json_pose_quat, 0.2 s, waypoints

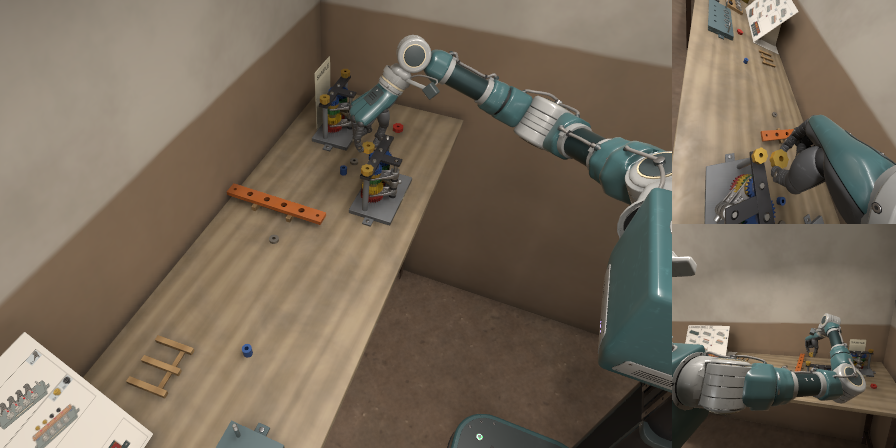R 607 -308 207, 1 0 -100, 63 78 1, 13, tips 15 27 124, 15 65 125, 6 46 62, -10 43 56, -22 42 51. Base. Camera 316 546 924, 27 -62 -74, -92 -40 0
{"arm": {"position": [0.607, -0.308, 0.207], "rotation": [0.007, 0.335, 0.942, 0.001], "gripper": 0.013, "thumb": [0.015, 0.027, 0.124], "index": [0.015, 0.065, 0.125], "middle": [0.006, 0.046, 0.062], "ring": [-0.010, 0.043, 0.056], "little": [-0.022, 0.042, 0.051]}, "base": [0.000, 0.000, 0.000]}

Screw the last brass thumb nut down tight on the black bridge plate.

{"arm": {"position": [0.607, -0.328, 0.203], "gripper": 0.000, "thumb": [0.016, 0.040, 0.121], "index": [0.017, 0.053, 0.122], "ring": [-0.011, 0.042, 0.056]}}
